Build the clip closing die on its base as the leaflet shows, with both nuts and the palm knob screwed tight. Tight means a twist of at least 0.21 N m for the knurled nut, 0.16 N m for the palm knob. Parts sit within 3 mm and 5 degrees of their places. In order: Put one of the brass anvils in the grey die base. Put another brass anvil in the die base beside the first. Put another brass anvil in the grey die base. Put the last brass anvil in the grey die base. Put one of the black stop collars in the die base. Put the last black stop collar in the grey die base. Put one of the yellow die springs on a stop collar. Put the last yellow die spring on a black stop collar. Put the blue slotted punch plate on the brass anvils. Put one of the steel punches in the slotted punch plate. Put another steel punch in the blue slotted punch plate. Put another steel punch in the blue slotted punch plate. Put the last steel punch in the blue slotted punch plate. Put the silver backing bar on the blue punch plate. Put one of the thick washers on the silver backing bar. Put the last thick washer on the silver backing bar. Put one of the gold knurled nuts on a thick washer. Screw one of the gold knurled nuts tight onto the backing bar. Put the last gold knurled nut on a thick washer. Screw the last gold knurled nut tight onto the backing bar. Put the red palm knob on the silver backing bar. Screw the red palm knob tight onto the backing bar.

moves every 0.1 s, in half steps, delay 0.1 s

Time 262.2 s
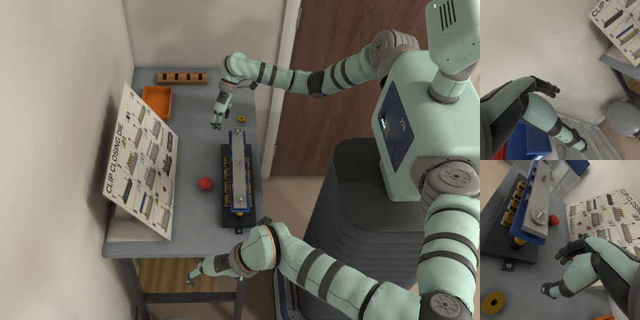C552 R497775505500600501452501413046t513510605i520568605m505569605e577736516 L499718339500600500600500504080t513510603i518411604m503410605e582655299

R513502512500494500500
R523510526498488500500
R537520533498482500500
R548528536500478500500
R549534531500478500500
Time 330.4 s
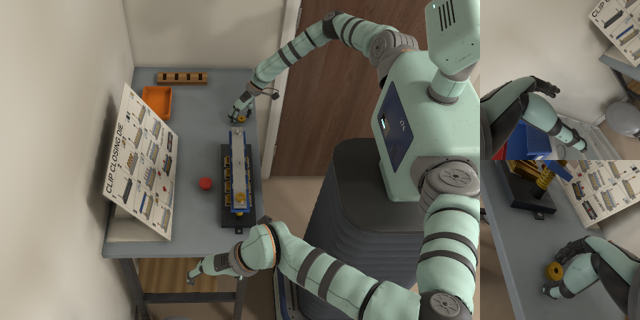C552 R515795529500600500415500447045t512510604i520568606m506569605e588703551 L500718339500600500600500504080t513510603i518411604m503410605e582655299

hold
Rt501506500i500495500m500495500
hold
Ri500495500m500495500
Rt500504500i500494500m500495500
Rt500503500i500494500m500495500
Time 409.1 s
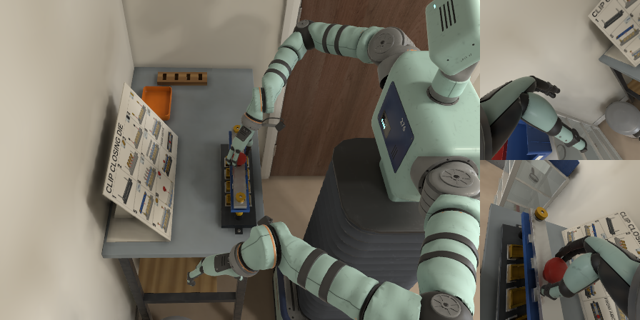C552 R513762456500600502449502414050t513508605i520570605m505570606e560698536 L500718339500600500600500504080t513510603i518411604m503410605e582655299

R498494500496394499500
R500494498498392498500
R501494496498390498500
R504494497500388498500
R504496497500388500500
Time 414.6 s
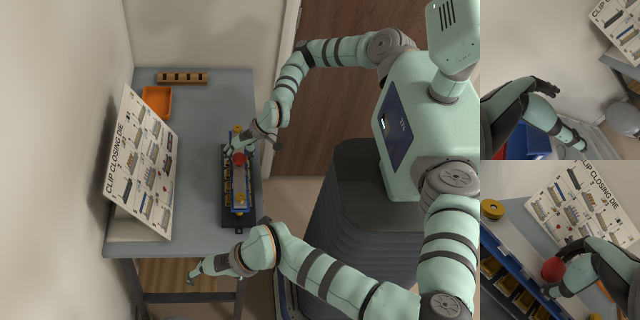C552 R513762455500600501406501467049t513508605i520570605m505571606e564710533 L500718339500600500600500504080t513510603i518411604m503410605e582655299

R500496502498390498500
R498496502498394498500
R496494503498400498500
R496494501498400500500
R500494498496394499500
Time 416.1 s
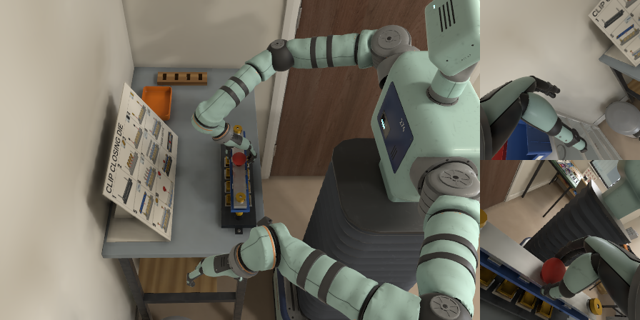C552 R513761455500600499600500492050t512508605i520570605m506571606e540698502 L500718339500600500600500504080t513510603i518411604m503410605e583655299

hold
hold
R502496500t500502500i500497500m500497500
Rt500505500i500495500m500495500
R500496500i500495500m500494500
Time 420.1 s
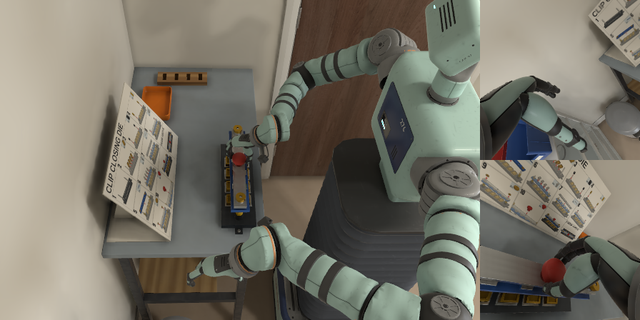C552 R512762455500600500403500523042t511511604i520566605m505566606e562719522 L500718339500600500600500504080t513510603i518411604m503410605e583655299

R503496504498392500500t501497500
R504496501498390498500t501499500
R502496502498390498500t501500500
R500496502498392498500e473414518
R498496502498398498500
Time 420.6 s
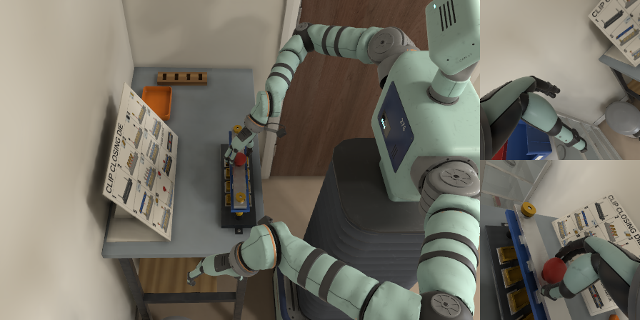C552 R513762455500600502431501428049t512508604i520569605m505571606e560698536 L500718339500600500600500504080t513510603i518411604m503410605e582655299

R496494503498406500500
R496494501498404500500
R500494500498396498500
R504494497498392498500
R504494497498392498500
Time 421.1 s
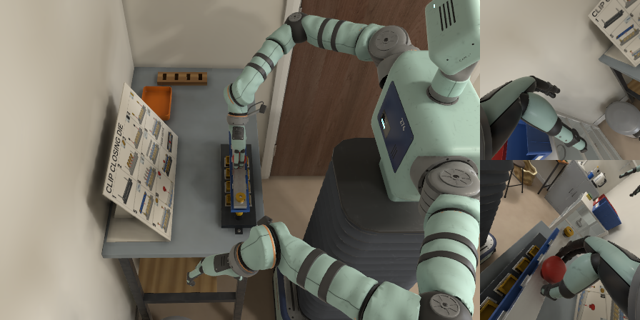C552 R512762456499600501518501402049t512508604i520569605m505571606e552696527 L500718339500600500600500504080t513510603i518411604m503410605e582655299

R504496497500390498500
R502496498500390500500
R502496498502392500500e455490407
R504496499502392500500
R502494500502424500500
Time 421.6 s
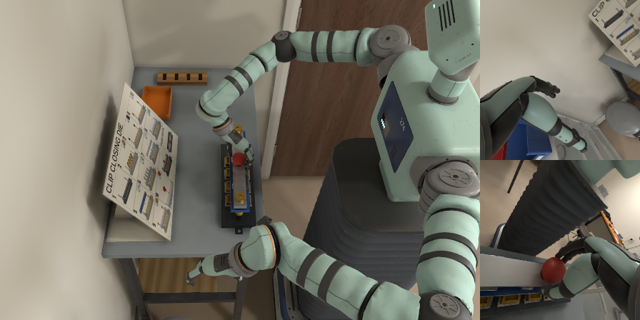C552 R512762455500600499594500465049t512508604i520569605m505571606e540696505 L499718339500600500600500504080t513510603i518411604m503410605e583655299

R502496502502468500500
hold
hold
hold
hold
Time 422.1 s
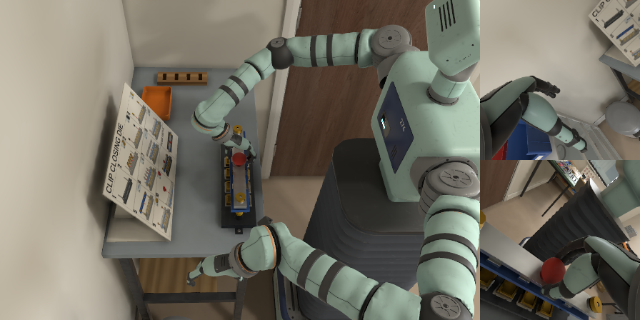C552 R512761455500600499599500488049t512508604i520569605m505571606e539696502 L500718339500600500600500504080t513510603i518411604m503410605e583655299

Rt500504500i500496500m500496500
Rt500505500i500495500m500495500
R504496501t500505500i500495500m500495500
Rt500505500i500495500m500494500
Rt500504500i500495500m500494500
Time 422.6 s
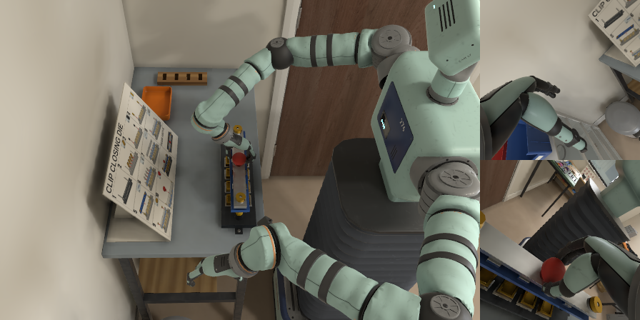C552 R513761455500600500599500488040t512513604i520565605m505566606e539696502 L500718339500600500600500504080t513510603i518411604m503410605e583655299

R502498502500502500500t501500500i500501500m500499500
R502498502500508500500t501507499i499498500m500497499
R500498502500520500500t501514498i499494499m500494498
R500498502500554500500t501518496i499491498m500491497
R502498502500588500500
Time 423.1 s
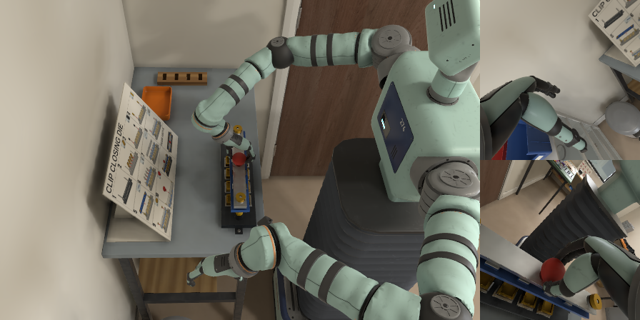C552 R512761455500600500597500475037t513514604i520564605m505564605e541696506 L499718339500600500600500504080t513510603i518411604m503410605e583655299

R503498504498604500500t501518496i499490498m500490497
R503498504498606500500e541500584
R502498502498606500500t502518497i499491499
R502498502498608500500
R500498502500608500500
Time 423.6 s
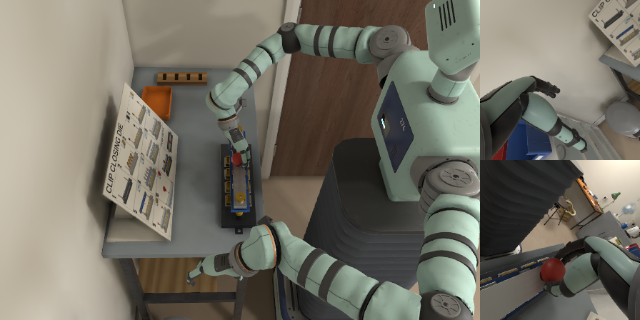C552 R513762455500600500534501406036t511515604i520563605m506563605e552696527 L500718339500600500600500504080t513510603i518411604m503410605e583655299

R501500504500606500500
R503500504498600500500
R506500501498590500500e527516523
R506500499498592500500e542570514
R504500501498602500500t504518496
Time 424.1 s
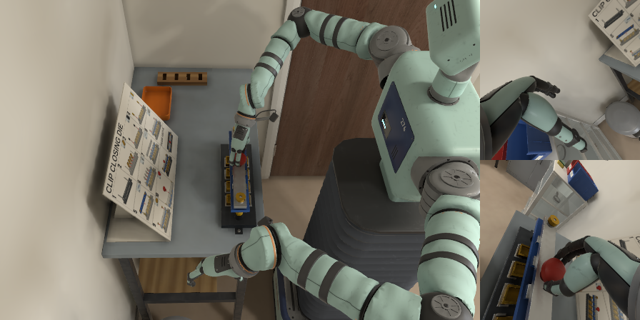C552 R513762455501600501444501417036t510515604i520563605m505563605e560698536 L499718339500600500600500504080t513510603i518411604m503410605e582655299

R502498502498608502500
R502498502501608504500
R502498500502608502500
R502498500502608502500
R502498500502608502500
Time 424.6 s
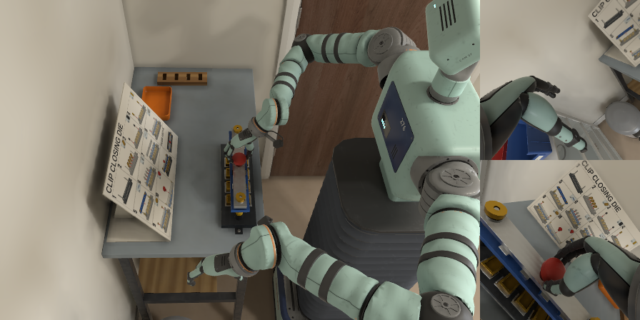C552 R513762455501600499400501503036t513515604i521563605m505563605e562718523 L500718339500600500600500504080t513510603i518411604m503410605e582655299

R502498500502608500500
R502498500502578502500
R502498500502534502500
hold
hold
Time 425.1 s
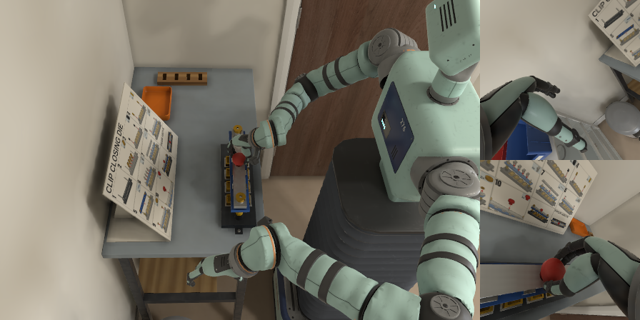C552 R513762455500600499423501564036t512515604i520563605m505563605e566732506 L500718339500600500600500504080t513510603i518411604m503410605e582655299

Rt503513498i499493499m500494499
Rt501504500i500498500m500498500
R502498500502496500500t500499500i500501500m500501500
R502498500500486500500t500499500i500501500m500501500
R502498500500452500500t500498500i500502500m500502500
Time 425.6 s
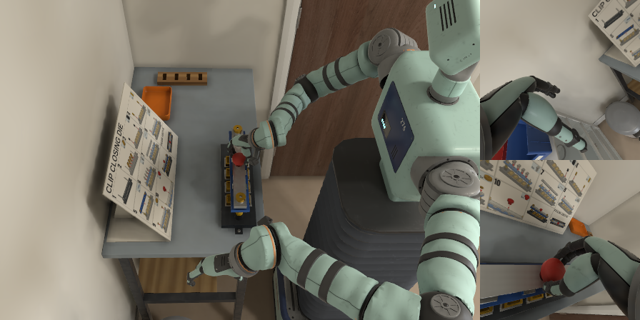C552 R513762455500600500421500562039t512513605i521565605m505565606e565731507 L500718339500600500600500504080t513510603i518411604m503410605e582655299

R502498502500414500500t500498500i500502500m500502500
R503498504498394500500t500495500i500505500m500505500
R503496504498390500500t500496500e498414594
R502494502498390500500
R502496502498390498500m500501500
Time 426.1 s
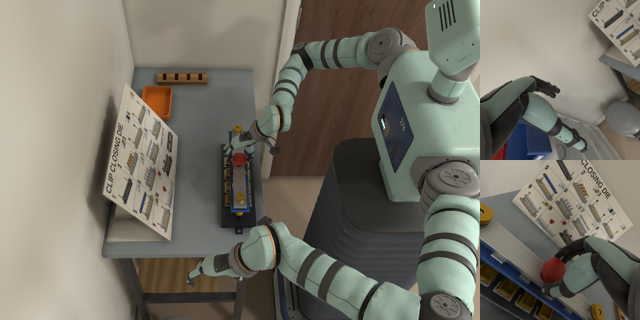C552 R513762455500600501402500482049t512509605i521570606m505570606e562710531 L500718339500600500600500504080t513510603i518411604m503410605e583655299

R500496502498392498500
R500494500498396500500
R500494502498402500500e462420495
R496494503498408500500e466452484
R494494503498408500500
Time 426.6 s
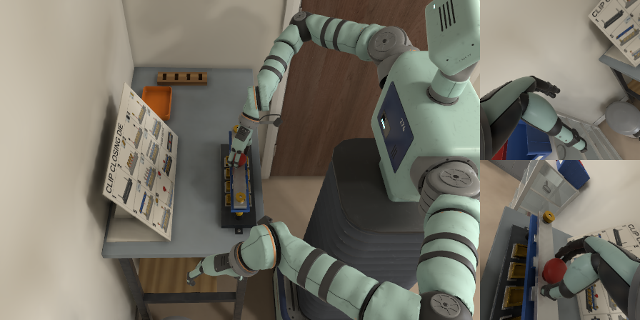C552 R513762456499600502460501408050t512508605i521570605m505570606e556692534 L499718339500600500600500504080t513510603i518411604m503410605e582655299

R500496500498398498500
R504494497498392498500
R504494497500390498500
R504496497500390498500
R504496497500392498500
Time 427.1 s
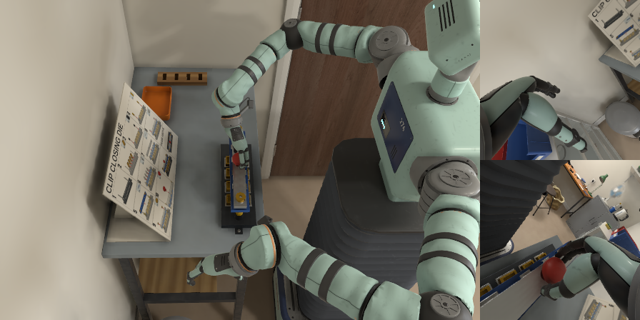C552 R512762456499600500554500416050t512508605i521570605m505570606e547697520 L500718339500600500600500504080t513510603i518411604m503410605e583655299

R504496497502392500500
R504496499502390502500
R502496500502390502500
R502496500502390502500e477486423
R502496502502414500500
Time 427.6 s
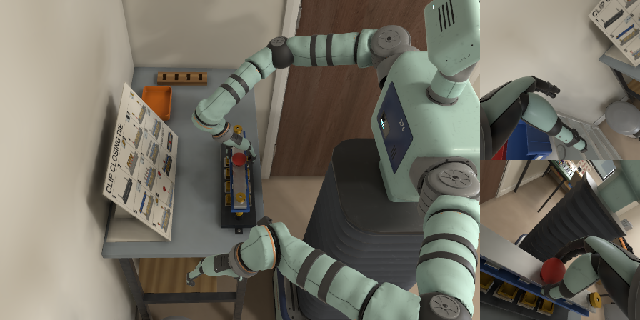C552 R512762455499600499600501502050t512508605i521570605m505570606e538696498 L499718339500600500600500504080t513510603i518411604m503410605e583655299

R502496502502460500500
hold
hold
R503498504500498500500
R502498502
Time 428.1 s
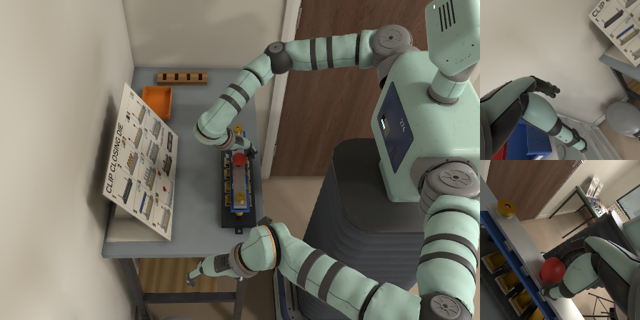C552 R513762455500600499596500530050t512508605i521570605m505570606e538695496 L500718339500600500600500504080t513510603i518411604m503410605e583655299

Rt501505500i499495500m500495500
hold
R503496504500502500500i500495500m500495500
Rt500504500i500495500m500495500
Rt500504500i500495500m500494500
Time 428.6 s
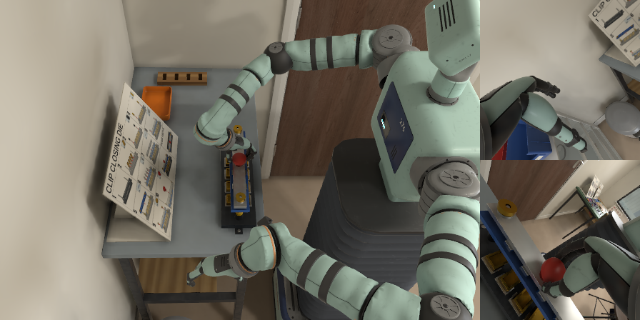C552 R513762455500600499596500530040t513512605i520565606m505565606e538695496 L500718339500600500600500504080t513510603i518411604m503410605e583655299

Rt500500499i500499500m500499500
R500498502500504502500t501510498i500495499m500495498
R500498502500510500500t502521496i499490498m500491497
R502498502500534500500t502527493i498486497m500487495
R502498502500570500500
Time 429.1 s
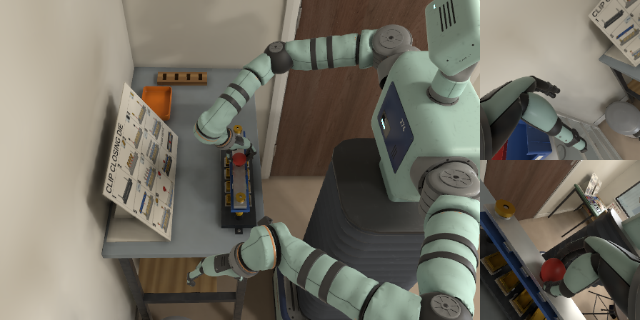C552 R513762455500600500597500523036t513515604i520563605m505563605e538695497 L500718339500600500600500504080t513510603i518411604m503410605e583655299

R503498504500594500500t503527492i498485496m500485495
R503498504498602500500
R503498504498602500500
R503498504498602500500
R502498502498602498500e540500578
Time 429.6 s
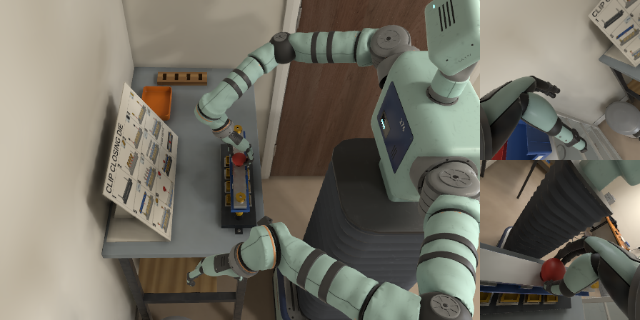C552 R513762455499600500579501438035t512515604i520563605m506563605e545697516 L500718339500600500600500504080t513510603i518411604m503410605e583655299

R503498504498602498500
R503498504498602500500
R503500504500602500500
R501500504500600500500
R503500504498594500500
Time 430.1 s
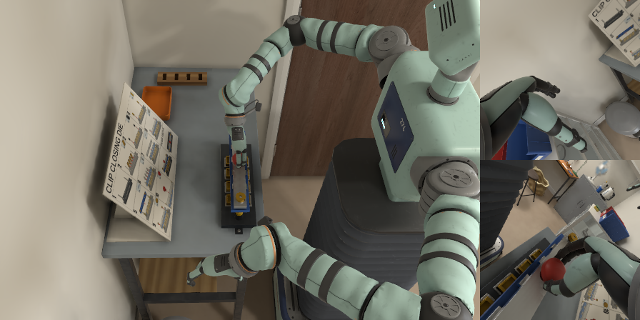C552 R512762455500600501493501400035t513515604i520563605m506563605e555693533 L500718339500600500600500504080t513510603i518411604m503410605e583655299

R505498503496576501500e518496521
R502498502496542501500
R502498502
R504498501500502502500
hold
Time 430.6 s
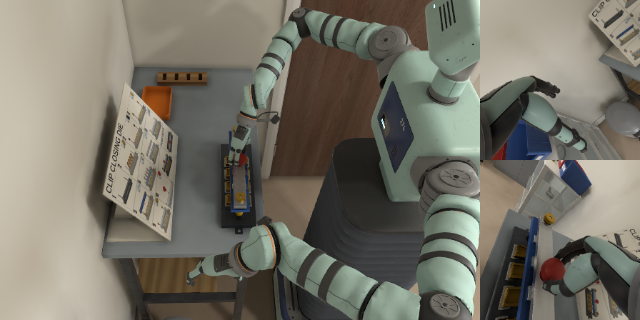C552 R512762455500600499450499413035t513515604i520563605m506563605e558692536 L499718339500600500600500504080t513510603i518411604m503410605e582655299

R502498502
R502498502500508500500
R504498501500536500500
R502498502500554500500
R502498502498536500500
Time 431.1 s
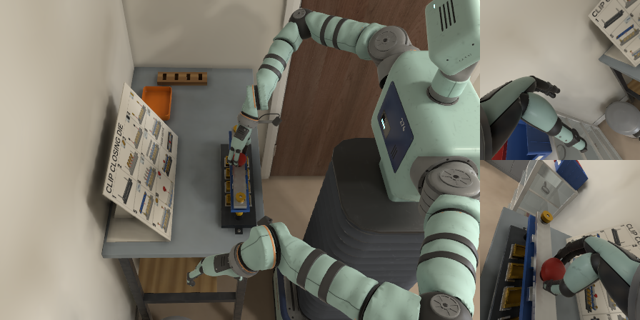C552 R513762455500600500436500423035t512515604i520563605m506563605e560696536 L499718339500600500600500504080t513510603i518411604m503410605e583655299

hold
hold
R502498502500524500500t505527493i498485497
R502498502500544500500
R502498502500532502500
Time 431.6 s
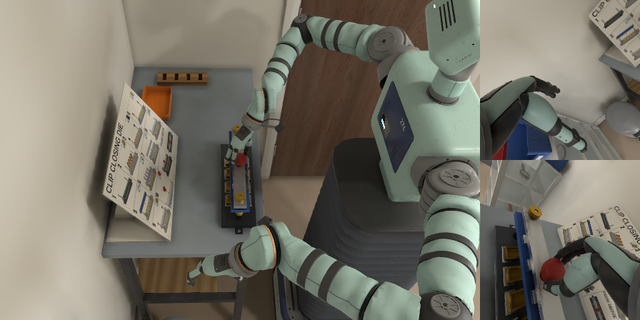C552 R513762455500600499421500439035t512515604i521563605m506563605e561701535 L499718339500600500600500504080t513510603i518411604m503410605e582655299

hold
hold
Rt507527492m498485496
R503498504500504500500
R503498504500524500500
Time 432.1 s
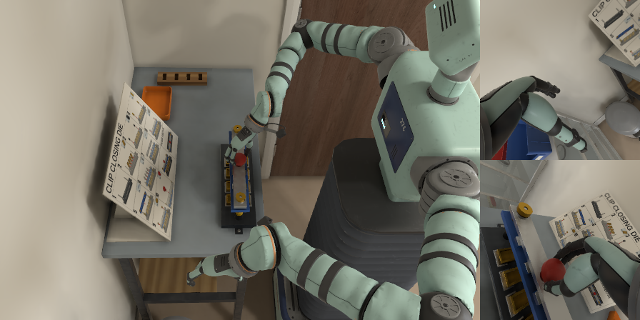C552 R513762455500600500415500447035t511515604i521563605m505563605e561702535 L500718339500600500600500504080t513510603i518411604m503410605e582655299

R501498504500542500500
R501498504498532500500
hold
R501498504500504500500t508527492m500485495
hold
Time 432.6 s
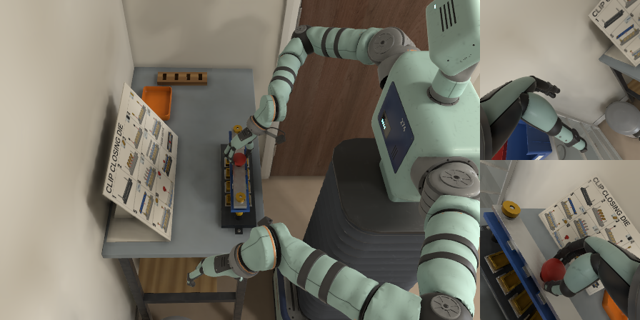C552 R513762455500600499406500465035t511515604i521563605m505563606e562706533 L500718339500600500600500504080t513510603i518411604m503410605e582655299

hold
R502498502500524500500
R502498502500544500500
R502498502500532502500t509527492
R501498504500514502500t513527492m498484495
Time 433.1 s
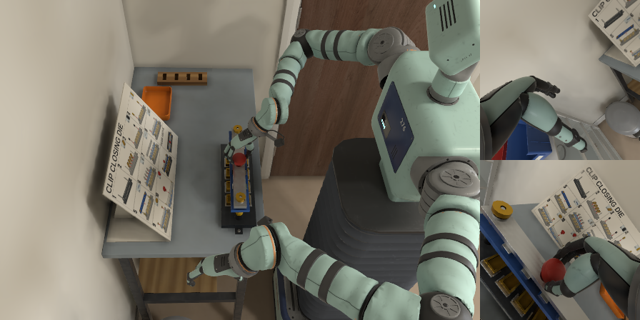C552 R513762455500600499401500483035t508515604i521562605m506564606e561710530 L500718339500600500600500504080t513510603i518411604m503410605e582655299

hold
Rt515528492
R503498504500506500500
R502498502500526498500
R502498502500542498500t515528491i496485496
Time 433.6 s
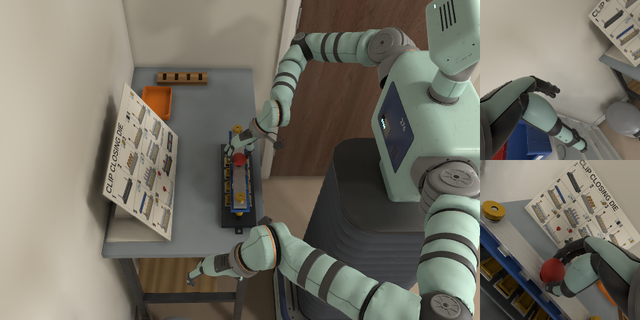C552 R513762455499600499401499489034t508515604i522562605m505563605e561712528 L500718339500600500600500504080t513510603i518411604m503410605e582655299

R502498502502532500500
Rt517528491
R503498504500506502500
hold
hold
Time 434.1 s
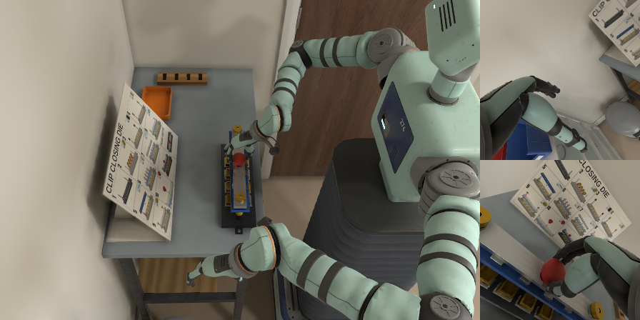C552 R513762455499600500400499505034t507516604i522561605m505563606e561714526 L499718339500600500600500504080t513510603i518411604m503410605e583655299

Rt513522495i497489498m499488497
Rt505507499i499496499m500496499
Rt500499500i500501500m500501500
Ri500501500
Rt501498500i499502500m500501500
Rt501498500i499502500m500502500
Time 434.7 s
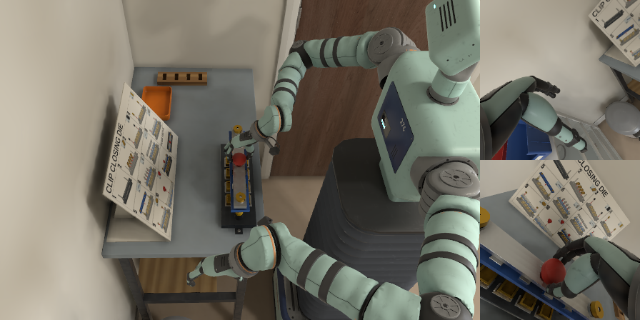C552 R513762455499600500400499506039t507514604i522564605m505566606e561715525 L500718339500600500600500504080t513510603i518411604m503410605e582655299

Rt502494500i499505500m500505500
Rt503491500i499511499m500509499
Rt504493500i499508500m500506499
Ri499504500
Rt503499500
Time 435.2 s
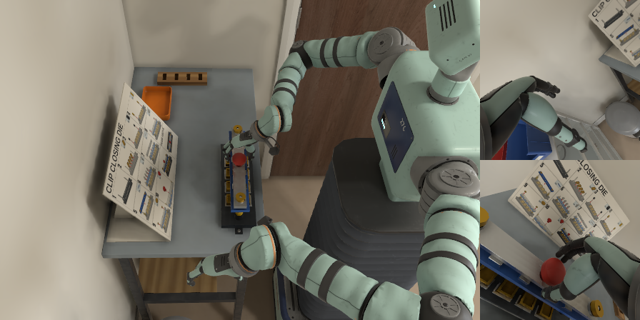C552 R513762455499600500400499507056t511505604i521574605m506573605e561715525 L500718339500600500600500504080t513510603i518411604m503410605e582655299

hold
hold
hold
R502480502e490486502
R502464502
R501466506500500498500
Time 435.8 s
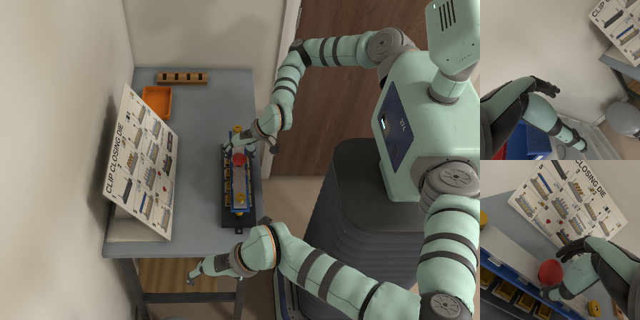C552 R513758455499600500400499507056t513505604i520574605m506573605e559712526 L500718339500600500600500504080t513510603i518411604m503410605e582655299

R501476514
R500486531
R500492551500498500500
R498496572500496500500
R499500588500496500500
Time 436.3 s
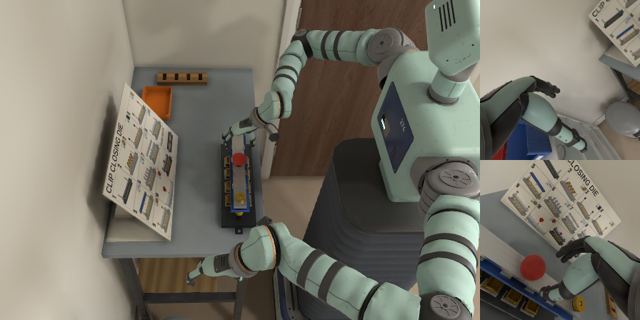C552 R512755466500600500400500505056t513505604i520574605m506573605e564707535 L499718339500600500600500504080t513510603i518411604m503410605e583655299

R500502596500496500500
R501504600500496500500
R499504600
R499506598500498500500e549446543
R500506596500496500500e546446536
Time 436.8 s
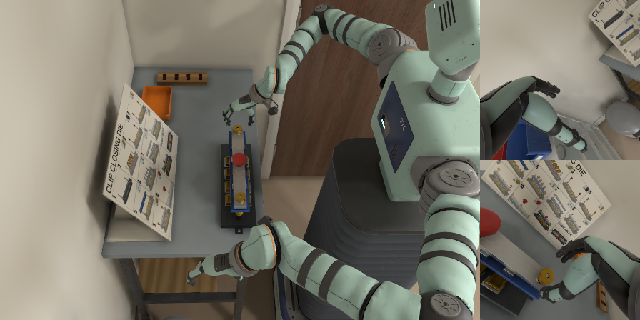C552 R512757493500600499400500502056t513505604i520574605m506573605e579694550 L500718339500600500600500504080t513510603i518411604m503410605e582655299

R501506598500496500500e545450530
R499508598500496500500e539454523
R498508596500496500500
R500508592
R500506582500496500500
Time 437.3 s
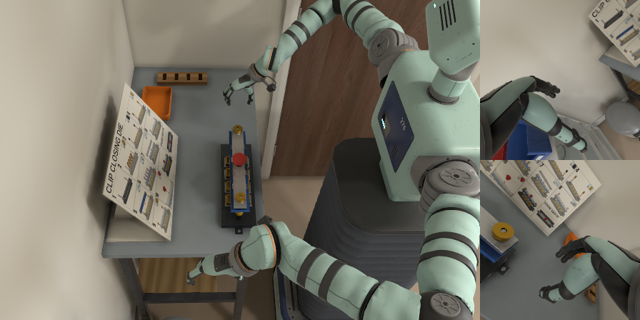C552 R511760519500600499400500498056t513505604i520574605m506573605e590681556 L500718339500600500600500504080t513510603i518411604m503410605e582655299

R501504565
R499502547502498500500
R501500524
hold
hold
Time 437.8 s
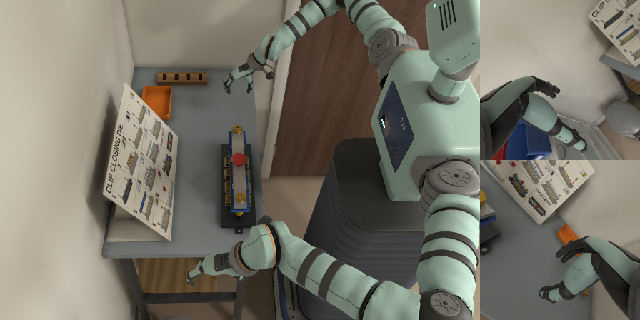C552 R511761530501600500400501496056t513505604i520574605m506573605e592678557 L499718339500600500600500504080t513510603i518411604m503410605e582655299

hold
hold
hold
R501498496
hold
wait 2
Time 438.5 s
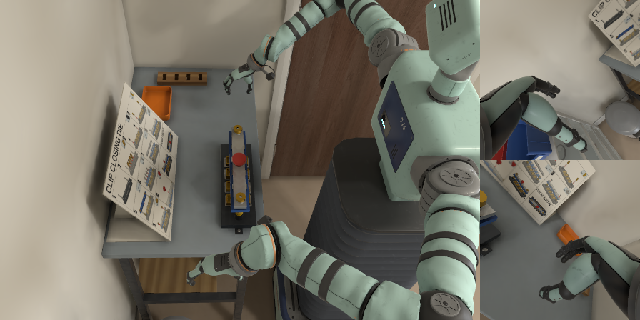C552 R511761530501600500400501496056t513505604i520574605m506573605e592678557 L500718339500600500600500504080t513510603i518411604m503410605e582655299

hold
hold
hold
R502496500
hold
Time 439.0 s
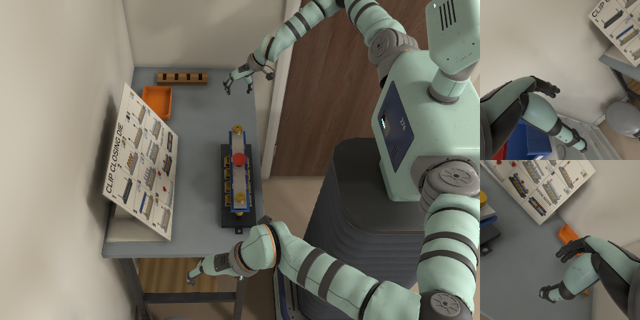C552 R511761530501600500400501496056t513505604i520574605m506573605e592678557 L500718339500600500600500504080t513510603i518411604m503410605e582655299

hold
hold
hold
hold
hold
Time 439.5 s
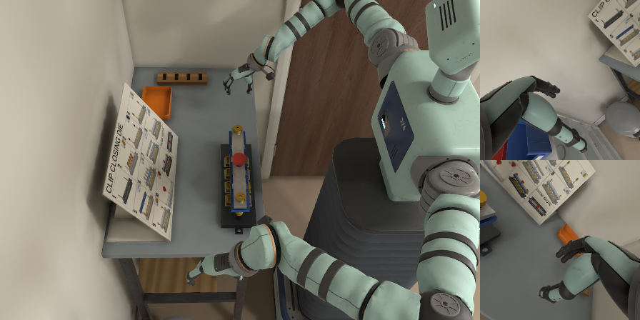C552 R511761530501600500400501496056t513505604i520574605m506573605e592678557 L500718339500600500600500504080t513510603i518411604m503410605e582655299

done
